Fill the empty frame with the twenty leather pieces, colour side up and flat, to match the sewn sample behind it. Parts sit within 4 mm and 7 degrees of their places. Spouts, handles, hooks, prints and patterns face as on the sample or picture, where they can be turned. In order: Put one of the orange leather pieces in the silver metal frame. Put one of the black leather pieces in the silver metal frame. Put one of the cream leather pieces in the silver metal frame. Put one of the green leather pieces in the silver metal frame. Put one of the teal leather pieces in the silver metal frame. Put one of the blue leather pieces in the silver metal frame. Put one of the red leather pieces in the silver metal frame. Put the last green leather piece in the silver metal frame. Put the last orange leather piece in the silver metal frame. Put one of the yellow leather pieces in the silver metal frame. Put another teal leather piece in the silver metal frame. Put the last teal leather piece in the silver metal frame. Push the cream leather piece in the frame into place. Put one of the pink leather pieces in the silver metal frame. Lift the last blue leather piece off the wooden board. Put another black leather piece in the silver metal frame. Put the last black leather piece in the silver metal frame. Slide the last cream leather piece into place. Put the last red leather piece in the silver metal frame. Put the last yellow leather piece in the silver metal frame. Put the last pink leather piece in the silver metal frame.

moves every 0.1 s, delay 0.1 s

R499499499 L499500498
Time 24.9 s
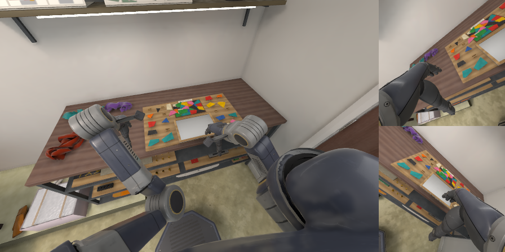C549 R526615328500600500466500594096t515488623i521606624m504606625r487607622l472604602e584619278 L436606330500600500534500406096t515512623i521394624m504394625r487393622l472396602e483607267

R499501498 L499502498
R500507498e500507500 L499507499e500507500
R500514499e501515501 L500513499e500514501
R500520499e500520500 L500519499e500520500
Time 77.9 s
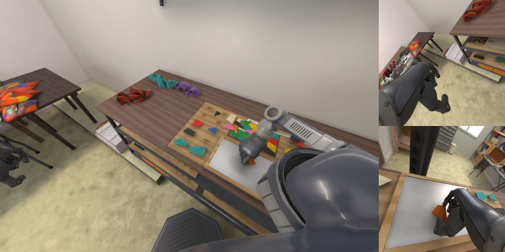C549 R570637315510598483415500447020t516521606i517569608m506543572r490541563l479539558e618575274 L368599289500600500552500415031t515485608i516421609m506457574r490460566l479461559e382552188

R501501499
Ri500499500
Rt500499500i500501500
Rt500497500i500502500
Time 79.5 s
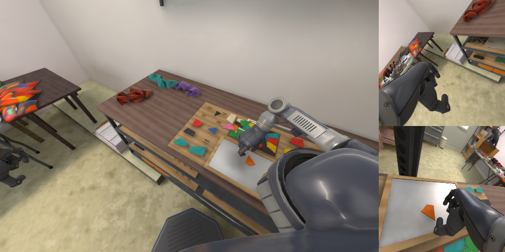C549 R567629325508598484407501463023t516521606i517574608m506543574r490540566l479539559e618573278 L368599289500600500552500415031t515485608i516421609m506457574r490460566l479461559e382552188

R484493558502525500500t500499500i500498500r500500499l500500499e490500530
R483496560502526500500t500501500m500500499r499500500l501500500e488501531
R483499560502526501500r500500499l500500499e486501531
R483501560502526501500t500501500i500499500m500500501r500500501l500500501e484501531
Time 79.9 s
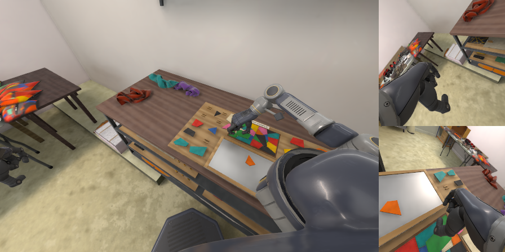C549 R559625353500599484400501504021t516521606i517571607m506543573r490540565l479539559e612572294 L368599289500600500552500415031t515485608i516421609m506457574r490460566l479461559e382552188

R483503560501526500500t500501500i500500501e481502532
R483506560501526500500i500501500e479502532
R483508559501525501500i500501500e477500531
R485510553500523501500
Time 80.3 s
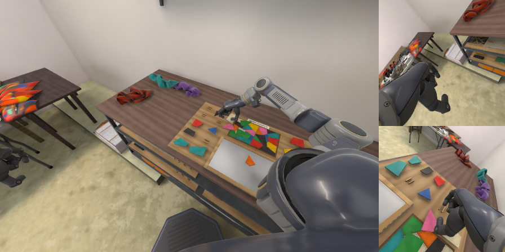C549 R550627380493599486409500542020t516523606i517571608m506543574r490540566l479539560e602572308 L368599289500600500552500415031t515485608i516421609m506457574r490460566l479461559e382552188

R488512545500520500500
R492514531500515500500
R496514518501511500500
R499510507
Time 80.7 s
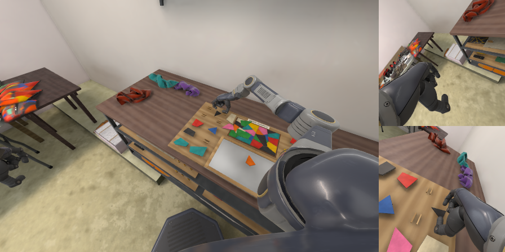C549 R545632397489598487423500564020t516523606i517572608m506543574r490540566l479539560e594574316 L368599289500600500552500415031t515485608i516421609m506457574r490460566l479461559e382552187

R500503501
R501500499500500500500
hold
hold
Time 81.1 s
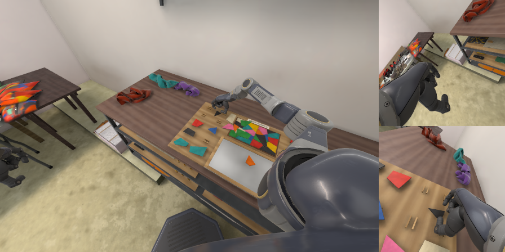C549 R545634398488599487425500566020t516523606i517572608m506543574r490540566l479539560e594575316 L368599289500600500552500415031t515485608i516421609m506457574r490460566l479461559e382552188

R500505499
R500511499500501500500
R501514500
R501513500e496503502
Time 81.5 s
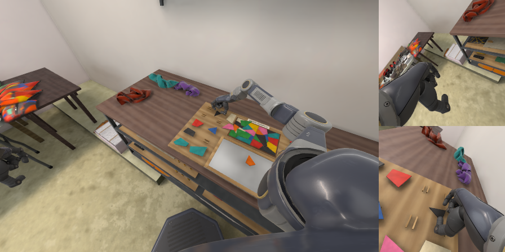C549 R545636398488599487425500567020t516523606i517572608m506543574r490540566l479539560e593576316 L368599289500600500552500415031t515485608i516421609m506457574r490460566l479461559e382552188

R500508499
R500504499
hold
hold
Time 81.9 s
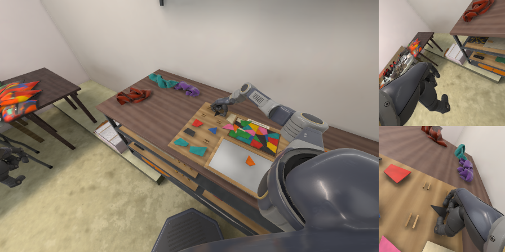C549 R545640399488599487426500567020t516523606i517572608m506543574r490540566l479539560e592578316 L368599289500600500552500415031t515485608i516421609m506457574r490460566l479461559e382552188

Rt501504500i501496500
Rt501505500i501495500
hold
Ri500495500
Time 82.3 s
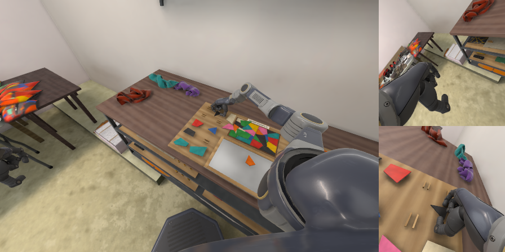C549 R545640399489599487426500567016t517525606i518568608m506543574r490540566l479539560e592578316 L368599289500600500552500415031t515485608i516421609m506457574r490460566l479461559e382552188

Ri500495500
hold
Rt500503500
Rt500501500r500500499
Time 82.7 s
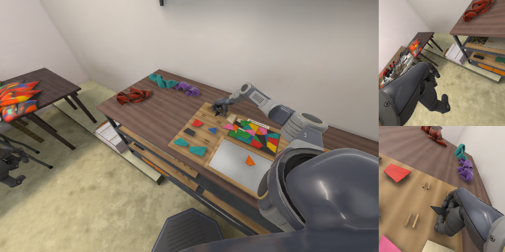C549 R545640399489599487426500567012t517526606i518564608m506543574r490540566l479539560e592578316 L368599289500600500552500415031t515485608i516421609m506457574r490460566l479461559e382552188

Rm500500499l500500499
Rt500499500m500500498r500500498l500500498
hold
R500500499t500501500
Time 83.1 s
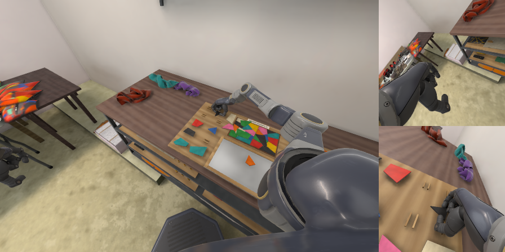C549 R545640399488599487426500567012t517527606i518563608m506543573r490540565l478539559e592578316 L368599289500600500552500415031t515485608i516421609m506457574r490460566l479461559e382552188

hold
R500497499
R500494499
R500492499
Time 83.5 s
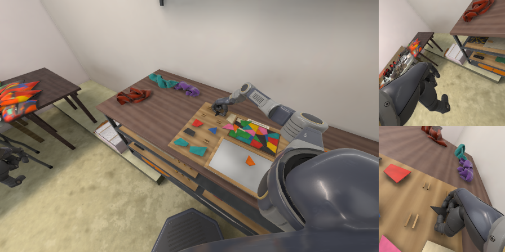C549 R545640399488599487426500567011t517527607i518563608m506543572r490540564l478539558e592577316 L368599289500600500552500415031t515485608i516421609m506457574r490460566l479461559e382552188

R500490498
R500488499
R501488499
R500490499
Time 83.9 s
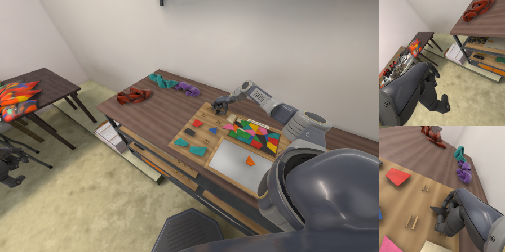C549 R545635398489599487426500567011t517527607i518563608m506543572r490540564l478539558e594575316 L368599289500600500552500415031t515485608i516421609m506457574r490460566l479461559e382552188

R500491499
hold
hold
hold
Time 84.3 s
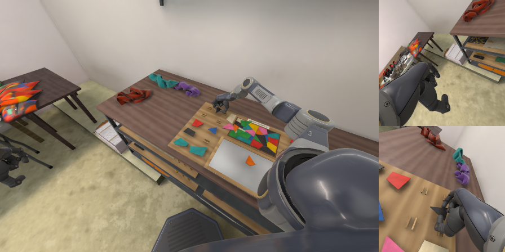C549 R545633398489599487426500567011t517527607i518563608m506543572r490540564l478539558e594574316 L368599289500600500552500415031t515485608i516421609m506457574r490460566l479461559e382552188

R503492494501494499500
R507485486502486499500
R514483473503478500500e512494490
R520486460503471499500e516495485
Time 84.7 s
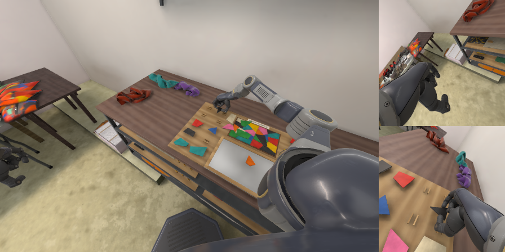C549 R547629394491599488417499556011t517527607i518563608m506543572r490540564l478539558e597572313 L368599289500600500552500415031t515485608i516421609m506457574r490460566l479461559e382552187

R525489452503467499500e517497483
R527493448503464499500e516499482
R528496446502462498500e514498483
R527498445501462498500e513496484
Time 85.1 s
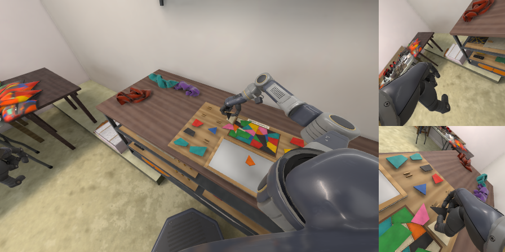C549 R558625374499600491400499508011t517527607i518563608m506543572r490540564l478539558e605571305 L368599289500600500552500415031t515485608i516421609m506457574r490460566l479461559e382552188

R527500445500462498500e512496485
R528502446499462497500e512494483
R528503446498462497500e511493484
R528504446497462497500e512480484
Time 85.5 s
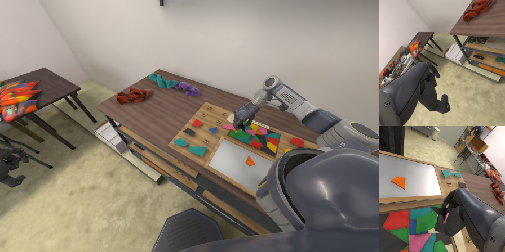C549 R569625354506600493409503459011t517527607i518563608m506543572r490540564l478539558e609570299 L368599289500600500552500415031t515485608i516421609m506457574r490460566l479461559e382552188

R528506446497462496500e511461487
R527508447496463496500e509461486
R525510452495467496500e505469489
R521513459495471497500e502476493
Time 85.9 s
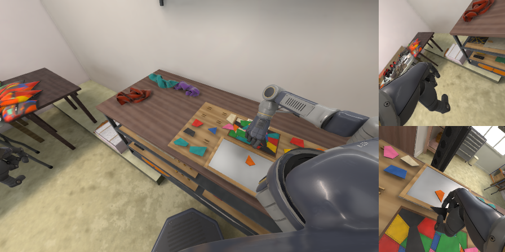C549 R583629328515599495450504413011t517527607i518563608m506543572r490540564l478539558e615555290 L368599289500600500552500415031t515485608i516421609m506457574r490460566l479461559e382552188

R515514471496478498500e501489496
R509512482497485498500e501499498
R504508491499492499500e499501502
hold
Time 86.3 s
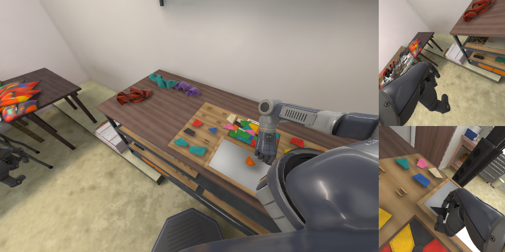C549 R589634317520598496478500402011t517527607i518563608m506543572r490540564l478539558e615552289 L368599289500600500552500415031t515485608i516421609m506457574r490460566l479461559e382552188

hold
hold
R501503500
R501506500
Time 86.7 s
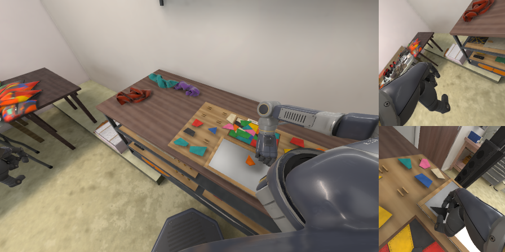C549 R589634317520598496479500402011t517527607i518563608m506543572r490540564l478539558e615551289 L368599289500600500552500415031t515485608i516421609m506457574r490460566l479461559e382552188

R500507499
R500506499
hold
R500501499m500500499
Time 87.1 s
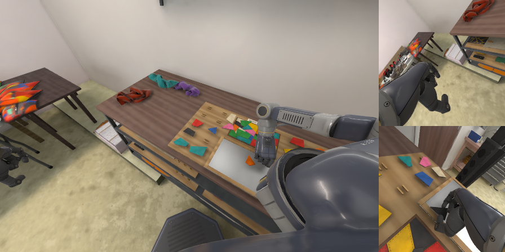C549 R589637317520598496479500402011t517527607i518563608m506543572r490540564l478539558e615553290 L368599289500600500552500415031t515485608i516421609m506457574r490460566l479461559e382552188

Rm500500499
Rt500499500i500501500m500500501
Rt500497500i500502500m500500501
Rt500496501i500504500
